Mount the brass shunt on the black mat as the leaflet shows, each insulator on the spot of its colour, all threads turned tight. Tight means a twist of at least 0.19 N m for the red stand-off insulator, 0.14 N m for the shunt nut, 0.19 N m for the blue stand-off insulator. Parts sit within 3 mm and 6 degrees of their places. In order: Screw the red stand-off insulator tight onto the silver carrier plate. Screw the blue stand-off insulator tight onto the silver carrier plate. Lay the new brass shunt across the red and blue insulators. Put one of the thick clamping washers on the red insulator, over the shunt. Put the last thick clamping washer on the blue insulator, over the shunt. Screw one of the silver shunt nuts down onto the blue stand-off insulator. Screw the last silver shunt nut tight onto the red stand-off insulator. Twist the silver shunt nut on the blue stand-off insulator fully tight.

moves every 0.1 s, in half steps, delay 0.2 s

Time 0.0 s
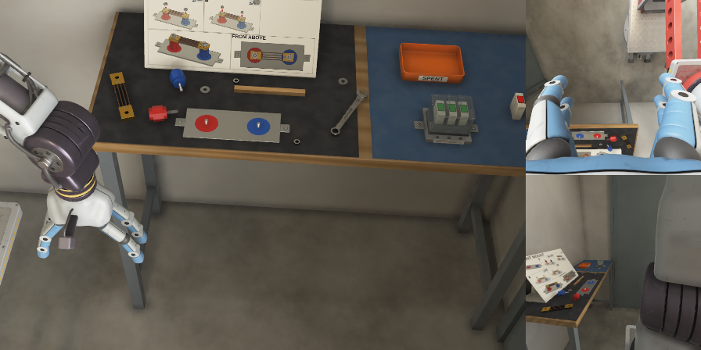C551 R442741411500600500400500504126t518426647i518574647m482574647r482426647e363633438

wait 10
B500500497
B501500489
B502500478
B503500466
B504500455
B505500445
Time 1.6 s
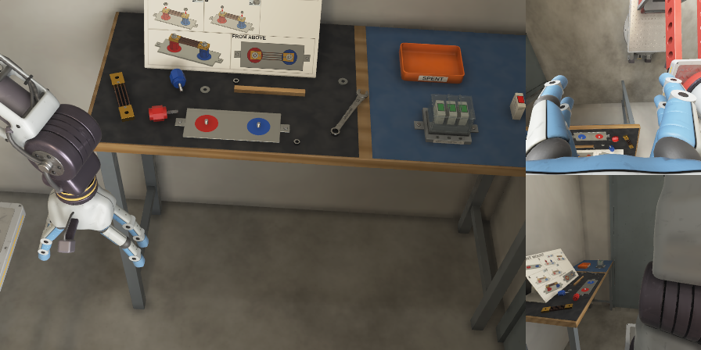C551 R443741409500600500400500507126t518426647i518574647m482574647r482426647e365633438

B506501437
B507501430
B508501425
B508502420
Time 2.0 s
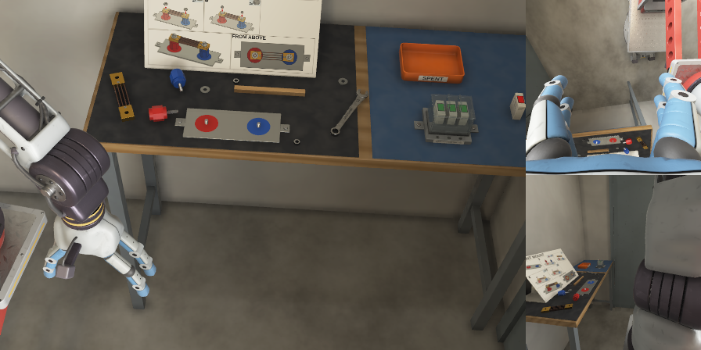C551 R447741397500600500402500522126t518426647i518574647m482574647r482426647e374633438

B508502418
B508502417
B507503418
B506504420
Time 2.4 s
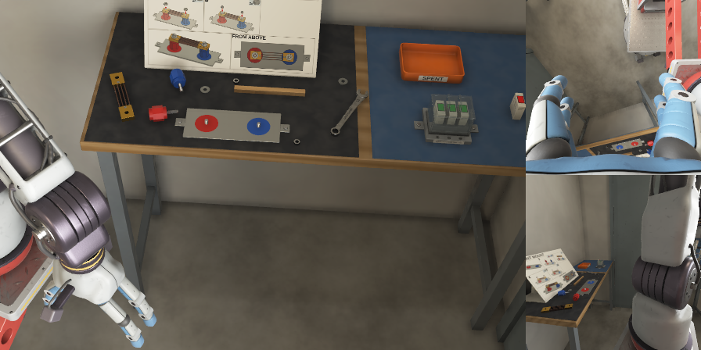C551 R449741379500600500410500543126t518426647i518574647m482574647r482426647e388633435

B506504425
B506504431
B505503438
B504503446
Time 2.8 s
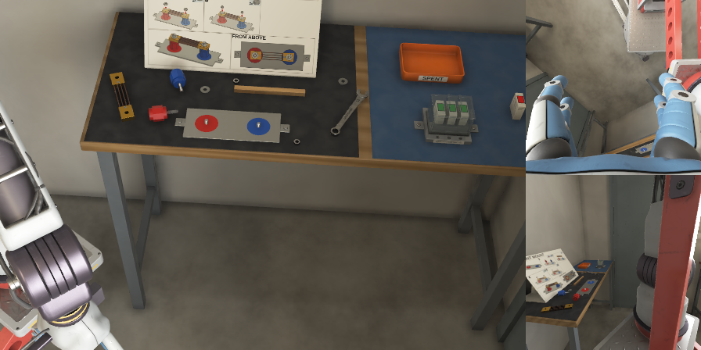C551 R446741361500600500422500563126t518426647i518574647m482574647r482426647e399633429

B503503456
B502502467
B501501478
B501501489
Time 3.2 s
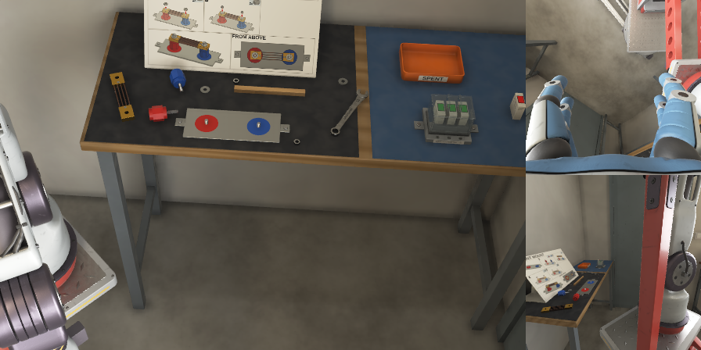C551 R441741348500600500433500574126t518426647i518574647m482574647r482426647e406633424

hold
hold
hold
hold
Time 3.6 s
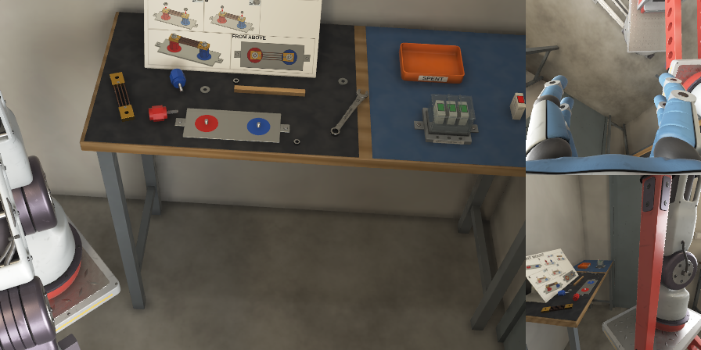C551 R440741346500600500436500577126t518426647i518574647m482574647r482426647e408633422

R505504524500486500500t500503500i500498500m500498500r500502500
R510506551500468500500t500506500i500494500m500494500r500506500
R516510581500452500500t500509500i500491500m500491500r500509500
R521512597500440500500t500510500i500490500m500490500r500510500
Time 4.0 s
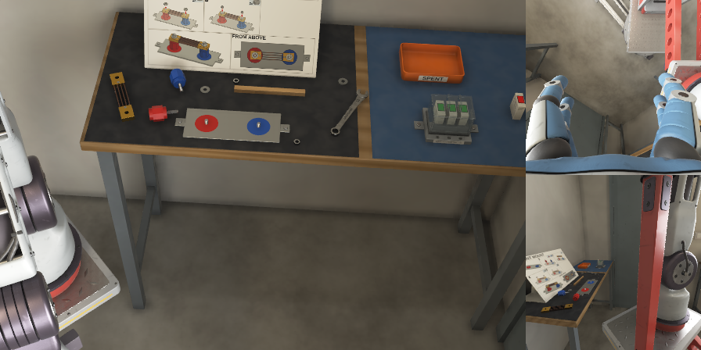C551 R441741349500600500431500573126t518428647i518572647m482572647r482428647e407632423

R522514607500434500500t500509500i500490500m500490500r500510500
R522514607502434499500t500507500i500489500m500489500r500511500
R518510585502448499500t500505500i500489500m500489500r500511500
R508504543502474499500t500505500i500489500m500489500r500511500
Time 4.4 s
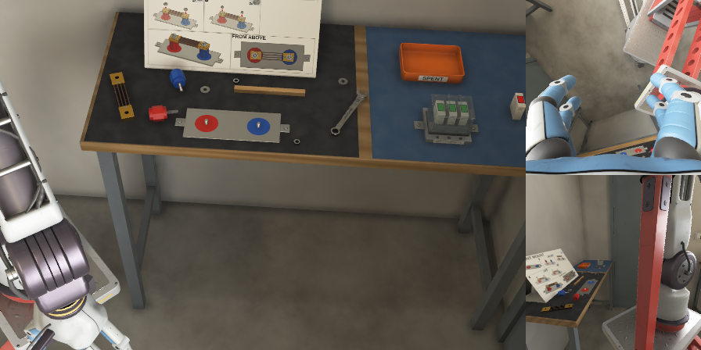C551 R445744369500600499407500538103t518440647i518560647m482560647r482440647e401633435

Rt500506500i500491500m500491500r500509500
Rt500507500i500496500m500496500r500504500
R502500499t500508500i500497500m500497500r500503500
R502500499500500500500t500501500i500493500m500493500r500507500
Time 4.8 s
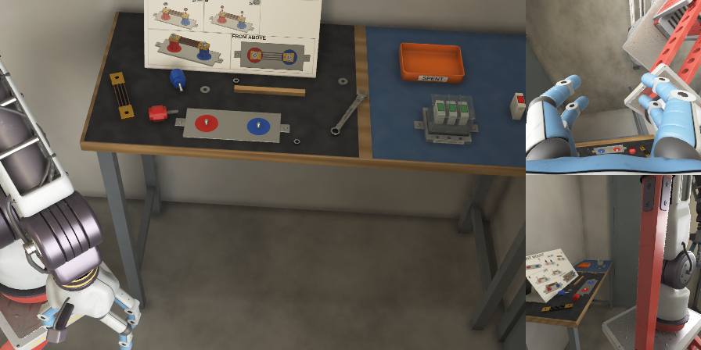C551 R447745377500600500402500521084t518447647i518547647m482547647r482453647e396633441

Rt500513499i500474496m500474496r500526496
Rt500499500i500500499m500500499r500500499
R503500501500498500500t500499500i500505500m500505500r500495500
R522500500500490500500t500497500i500514501m500514501r500486501
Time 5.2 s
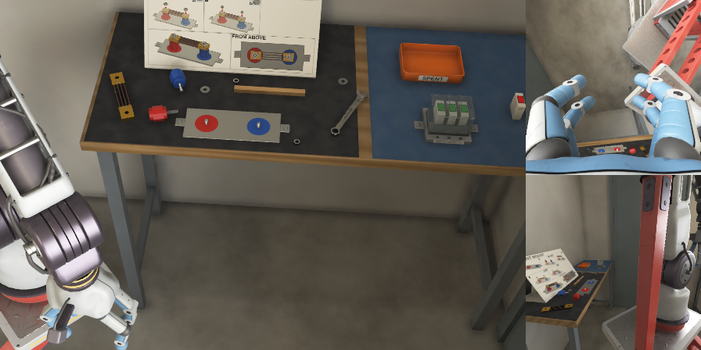C551 R447745377500600500402500521060t518457647i518533646m482533646r482467646e396633440

R547500501500476500500
R578502508500462500500
R598502518500452500500
R607502532500446500500
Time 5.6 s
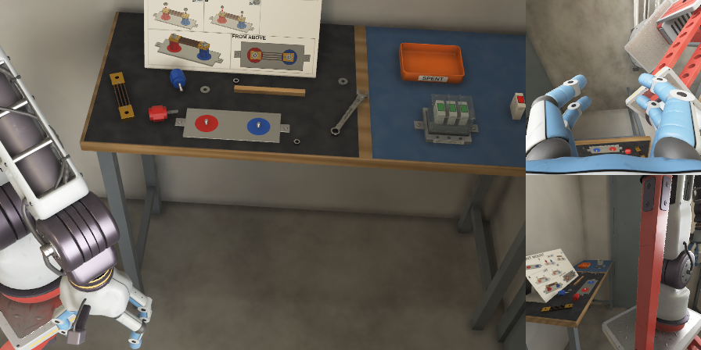C551 R453745377500600500400500510074t518454647i518545646m482545646r482455646e397633437

R605502544502444499500
R597504557502444499500
R593504565502446499500
R584504574501444497500
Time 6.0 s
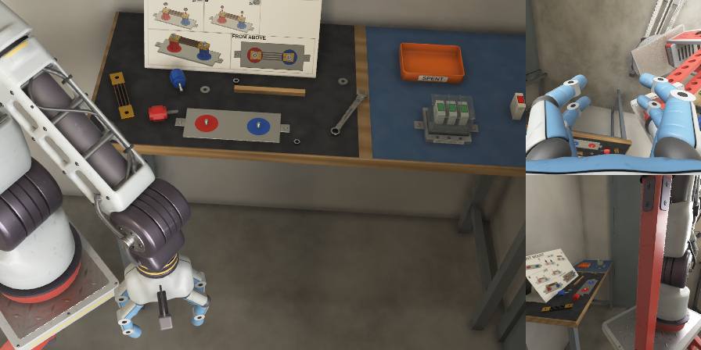C551 R472745383499600500403499477075t518455647i518545646m482545646r482455646e406632428

R579504582501444497500
R570506588502444499500
R564506593502446499500
R555506598502446499500
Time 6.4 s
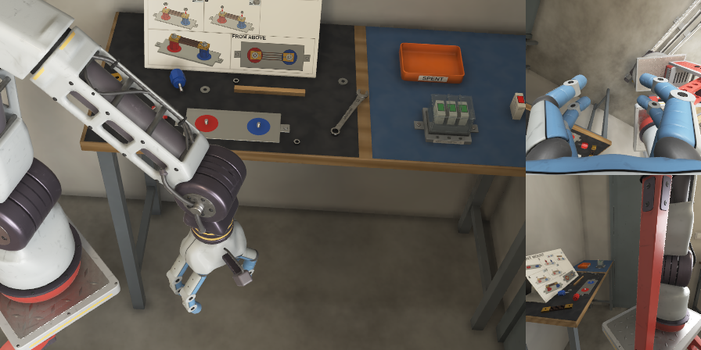C551 R492746400500600500422500437075t518455647i518545646m482545646r482455646e415633425

R547508604502444499500
R542508607502444499500
R534508608502444499500
R526508610502446499500
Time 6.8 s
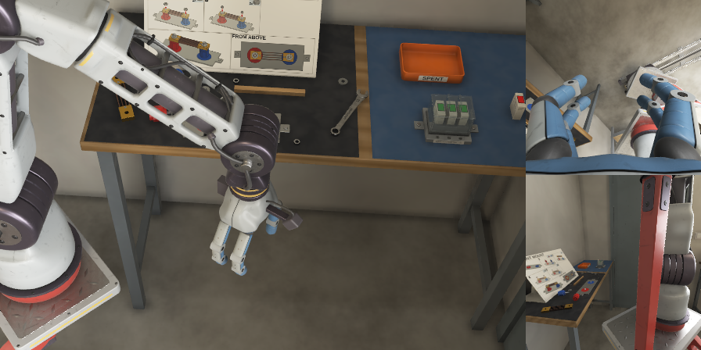C551 R504748420499600500453499412075t518455647i518545646m482545646r482455646e423634426

R519510611502446499500
R513510612502444499500
R507510613502444499500
R500510612500446500500
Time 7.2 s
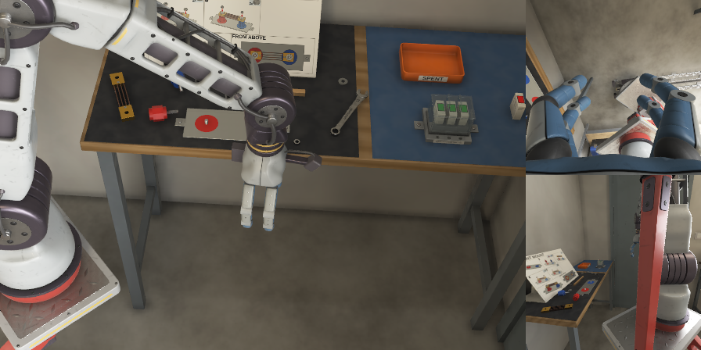C551 R509750443500600500490500400075t518455647i518545646m482545646r482455646e430635431

R495510612500446500500
R488512611503444501500
R484512611503444501500
R478512609502446499500
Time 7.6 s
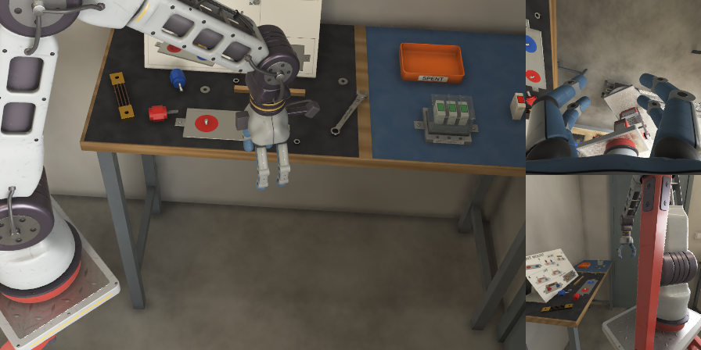C551 R509752467500600499530499405075t518455647i518545646m482545646r482455646e434637438

R474512609502446499500
R468512607503446501500
R463514605501446502500
R458512604500446500500
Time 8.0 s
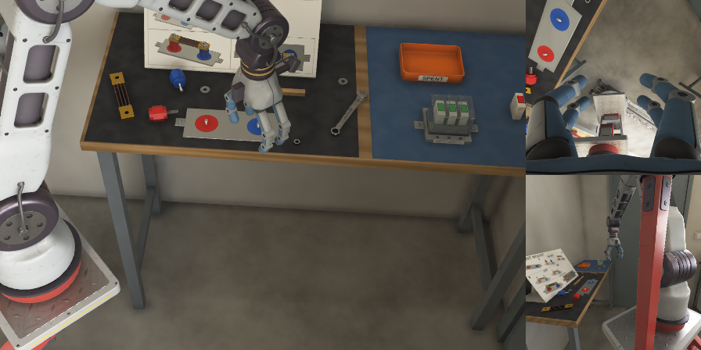C551 R505754487500600499561499420075t518455647i518545646m482545646r482455646e437639447

R452512602500444500500
R450514601503444501500
R447514596503446501500
R447512587503452501500
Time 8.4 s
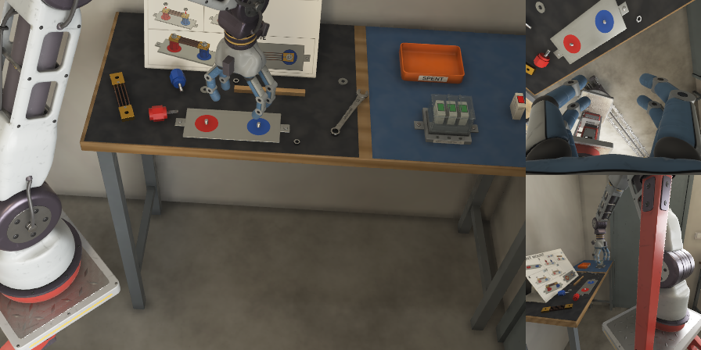C551 R495757511500600499589499455075t518455647i518545646m482545646r482455646e438641457

R451510576500456500500
R460510558500466500500
R470506542500474500500
R484504521501486502500
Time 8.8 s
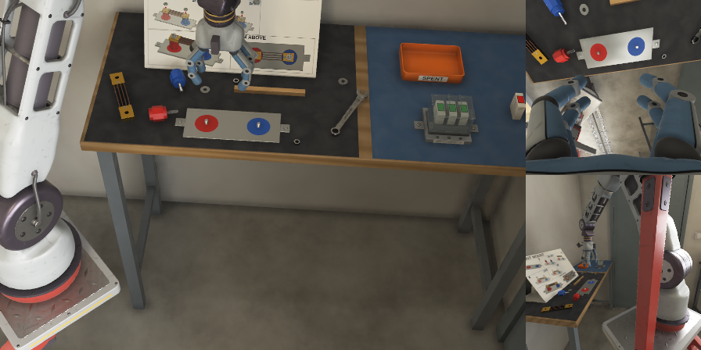C551 R485760529501600499599499487075t518455647i518545646m482545646r482455646e436644466

R494502510
hold
R500498500502500499500
hold
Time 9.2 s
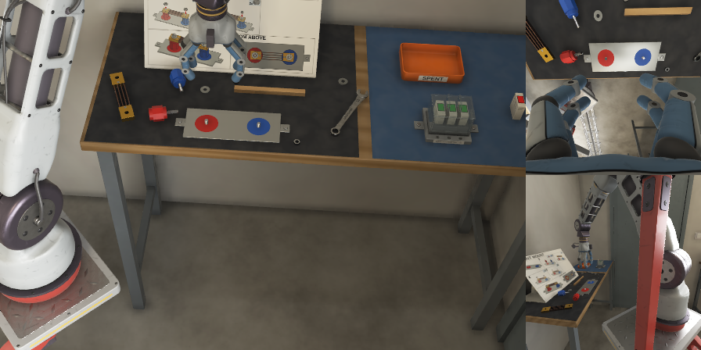C551 R482760533500600499600500496075t518455647i518545646m482545646r482455646e435645469

hold
hold
R486518503500476500500t500501500i500498500m500498500r500502500
R470540506500450500500t500505495i500495495m500495495r500505495
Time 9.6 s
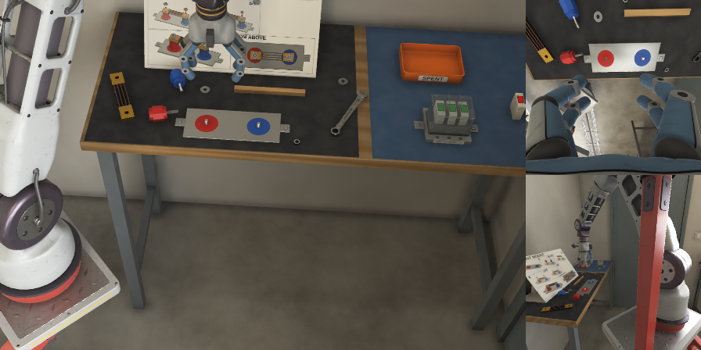C551 R482760533500600500600500496075t518455647i518545646m482545646r482455646e435645469

R450560512500422500500t500508491i500491491m500491491r500509491
R440570514500404500500t500510487i500490487m500490487r500510487
R432576516498396501500t500510489i500490489m500490489r500510489
R429576515498394501500t500509492i500495493m500495493r500505493
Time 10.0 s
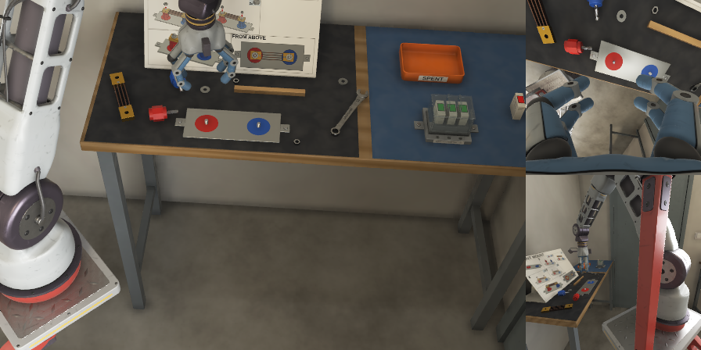C551 R475769535500600500593499536060t518461640i518538640m482538640r482462640e435646472

R428574516500392500500t500505497i500497497m500497497r500503497
R431572514501394502500t500503499i500497499m500497499r500503499
R437568513501404502500t500501503i500495498m500495498r500505498
R446560513501416502500t500503504i500483494m500483494r500517494
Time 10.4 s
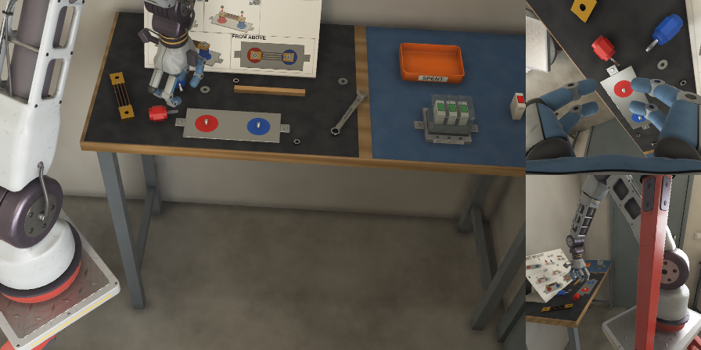C551 R462783538501600500551500586043t518472631i518530631m482530631r482470631e433650481

R456546511500434500500t500496501i500499500m500499500r500501500
R470534506500452500500t500500497
R484518504500474500500i500508503m500508503r500492503
R494508501501490502500
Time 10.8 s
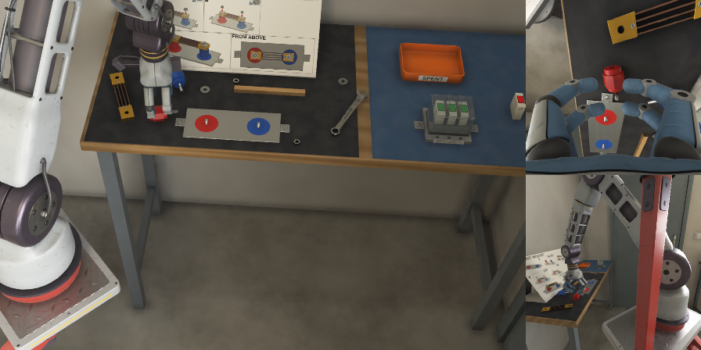C551 R450796541500600500489500599034t518471634i518522629m482522629r482478629e430655490

hold
hold
hold
R501516497500502500500
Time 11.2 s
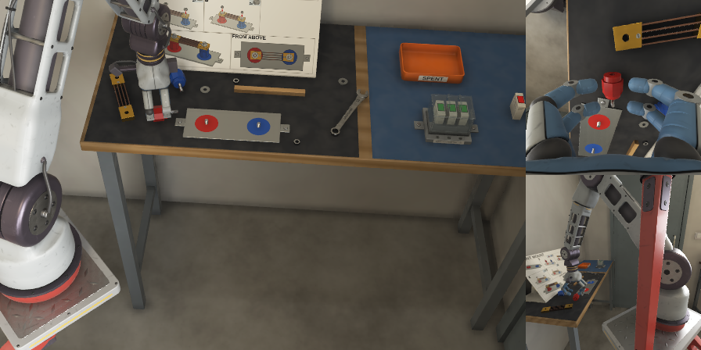C551 R448798541500600500481500598039t518473631i518527631m482527631r482473631e430656491

R501532497
R499538498499502498500
R497532499
R499524498
R502518499
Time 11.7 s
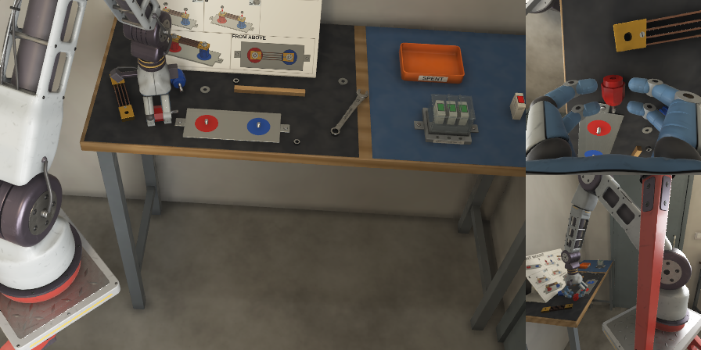C551 R448803540500600500482500598039t518473631i518527631m482527631r482473631e431659494

hold
hold
hold
Rt500505500i500496500m500496500r500504500
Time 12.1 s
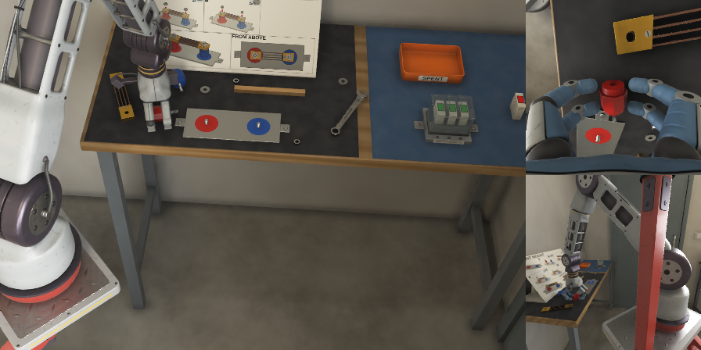C551 R448807540501600500482500598039t518473631i518527631m482527631r482473631e432661497

Rt500507500i500493500m500493500r500507500
Ri500495500m500495500r500505500
Ri500495500m500495500r500505500
Rt500498500i500495500m500495500r500505500
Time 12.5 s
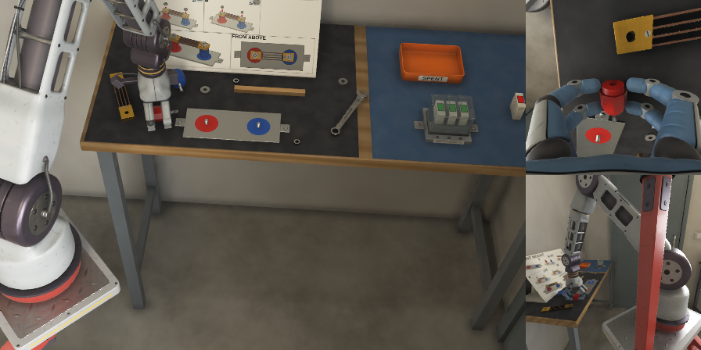C551 R448807540501600500482500598029t518478631i518523631m482523631r482477631e432661497

Ri500497499m500497499r500502499
Rt500501498i500494497m500494497r500506497
Rt500504497i500492495m500492495r500509495
Rt500503499i500494497m500494497r500507497
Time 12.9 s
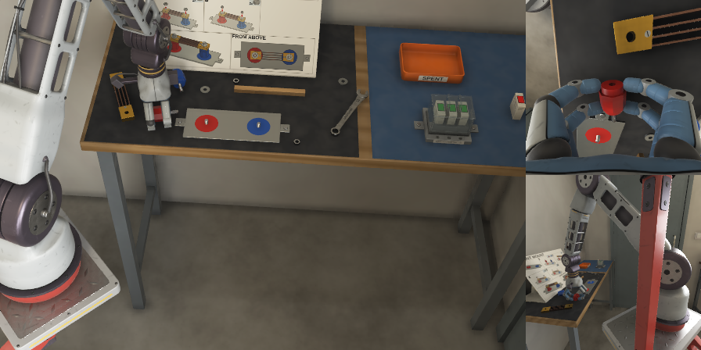C551 R448807540501600500482500598027t518477631i518520631m482520631r482479631e432661497

Rt500504499i500493498m500493498r500509497
hold
Rt500504499i500493498m500493498
Ri500492497r500510496
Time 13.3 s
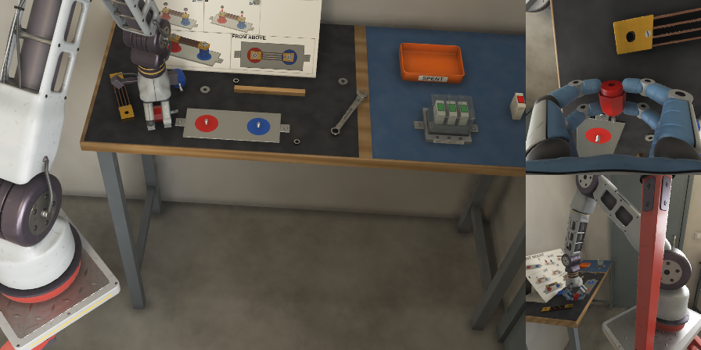C551 R448807540501600500482500598024t518479630i518519630m482519630r482480630e432661497

R500496500t500504498m500492497
R500490500
R499488498500478500500t500505498
R499492494500438500500
R500496491498408501500i500491496m500491496r500511495
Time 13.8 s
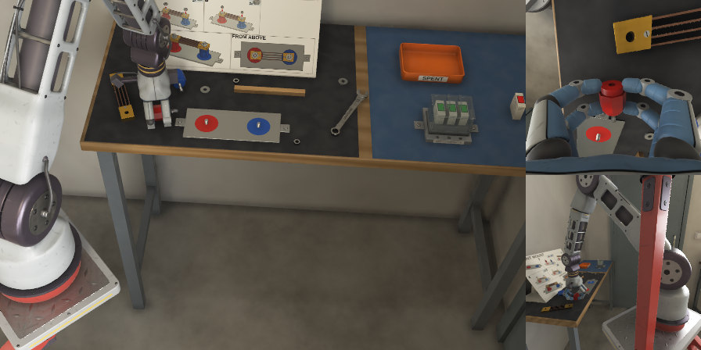C551 R448806540501600500481500598024t518479630i518519630m482519630r482480631e432661496

R499498489498398501500t500505498i500490496m500490496r500512495
R500498491500402500500
R500500491500410500500
R499500494500426500500
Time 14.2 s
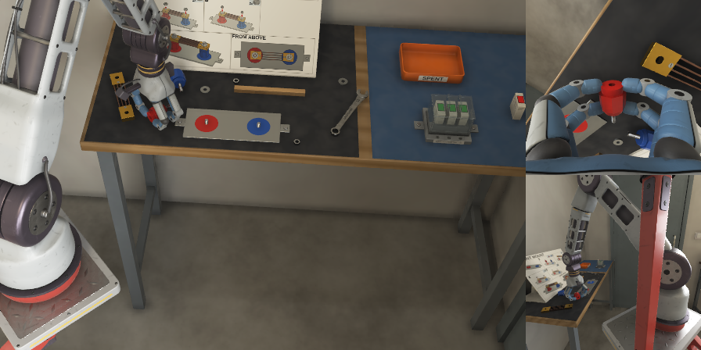C551 R448805538500600500427500568023t518479630i518518630m482518630r482480630e431660495

R500502496500442500500
R501504497500462500500
R499508498
R500508500
